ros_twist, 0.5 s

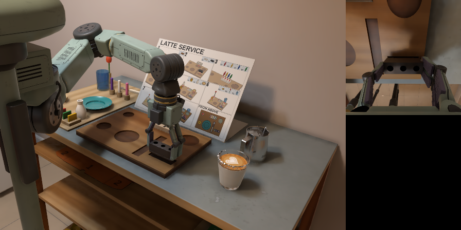R 485 -213 52, 0 0 -100, 0 -100 0, 84. Base. Camera -167 -689 546, 74 51 -43, 59 -81 6

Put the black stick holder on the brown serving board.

twist: {linear: {x: -0.004, y: -0.001, z: -0.013}, angular: {x: 0.00, y: 0.00, z: 0.00}}
gripper: {position: 0.079}
cmd_vel: {linear: {x: 0.000, y: 0.000}, angular: {z: 0.000}}
